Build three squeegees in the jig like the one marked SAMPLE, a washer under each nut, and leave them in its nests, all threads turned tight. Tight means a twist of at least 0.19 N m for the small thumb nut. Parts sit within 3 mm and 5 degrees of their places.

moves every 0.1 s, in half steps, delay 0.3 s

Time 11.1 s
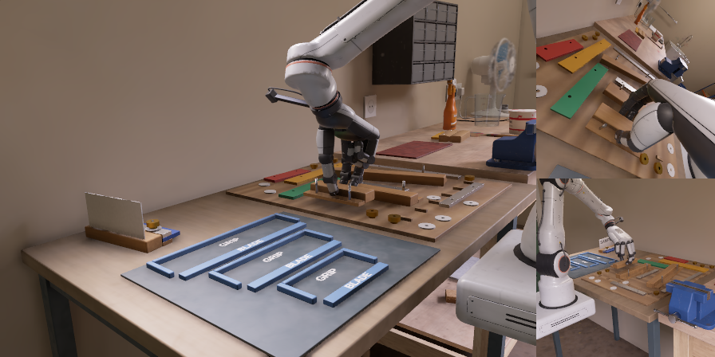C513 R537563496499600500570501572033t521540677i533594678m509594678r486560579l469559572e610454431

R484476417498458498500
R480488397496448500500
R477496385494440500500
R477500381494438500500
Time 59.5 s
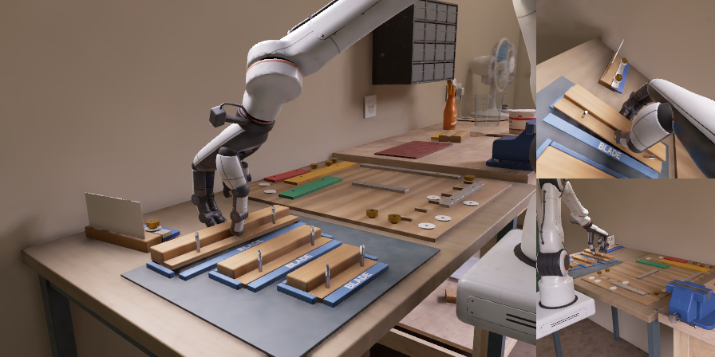C513 R477570447503600498427503568033t522539677i532593677m508592677r486561580l469560572e598456425

hold
hold
hold
hold
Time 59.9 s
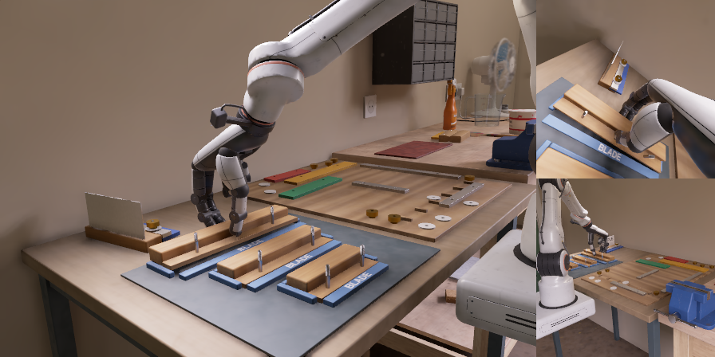C513 R476569447503600498427504568033t522539677i532593677m509593677r486561580l469560572e598457425

R504500498t502539486i499481494m499483493
R504496498
R504492498
R502488498
R502488498
R504492498
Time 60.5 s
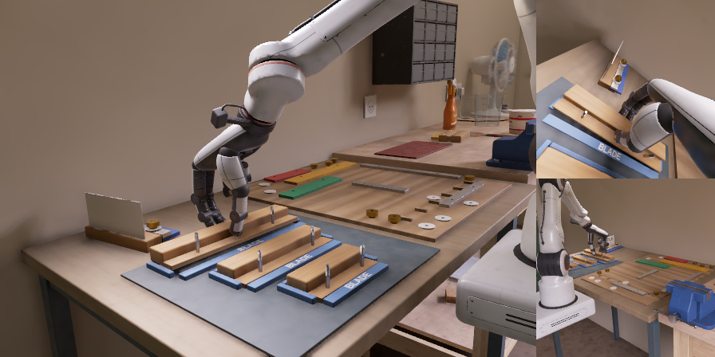C513 R476569447504600498427504568033t522539677i534593677m509593678r486561580l469560572e599456425

R504496498
hold
hold
hold
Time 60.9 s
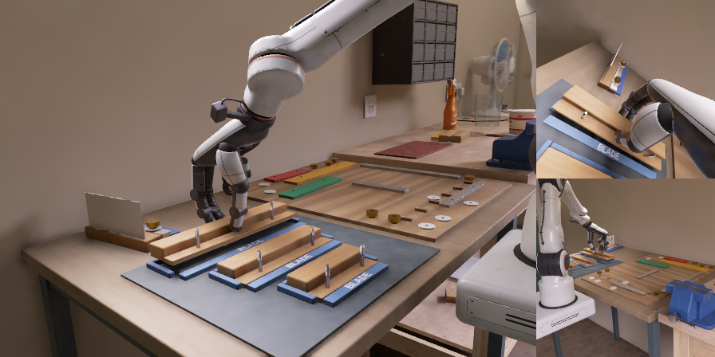C513 R476567447503600498427504568033t522539677i534593677m509593678r486561580l469560572e599456425

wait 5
R508502500498500496500
R510504500496500494500
R510506498494500496500
R508506498496498496500
R506508498
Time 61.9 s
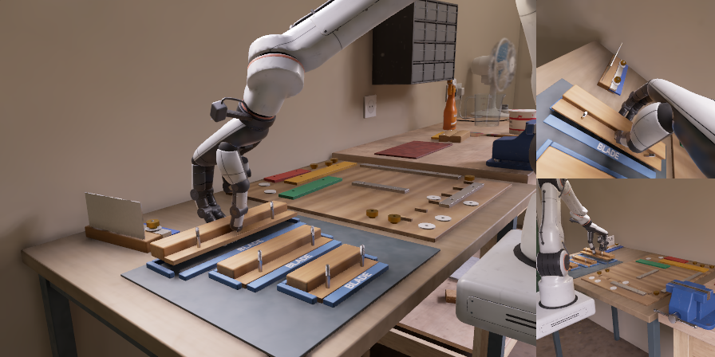C513 R477567447505600497427506568033t522539677i534593677m509593678r486561580l469560572e599456425

R502508498
R498506500
R496504500
R496504498500502502500
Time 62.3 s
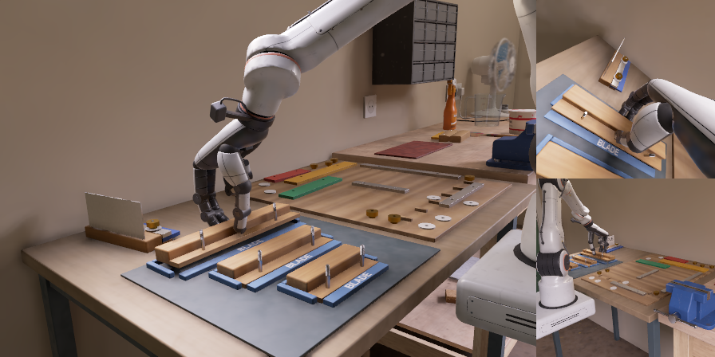C513 R478569447508600495427509567033t522539677i534593677m509593678r486561580l469560572e598457425

R500504498502502504500
R502506498506500506500
R504508496508498508500
R504508496508500508500
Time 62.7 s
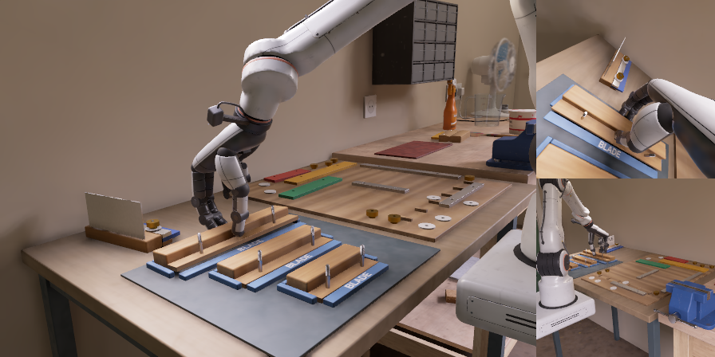C513 R477570447507600495427509568033t521539677i534592677m509593677r486561580l469560572e597457425

R504506496506500506500
hold
hold
R502502500
